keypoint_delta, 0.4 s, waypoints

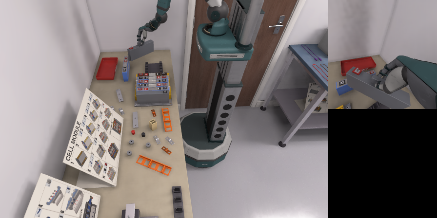R -168 703 1268, -32 92 -25, -63 0 78, 8, tips 16 34 124, 23 57 125, 4 59 123. Base. Camera 936, -1 74 67, 100 1 0

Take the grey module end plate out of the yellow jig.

R500498499496499507506500494t506524490i498484493m500494497 B501500493
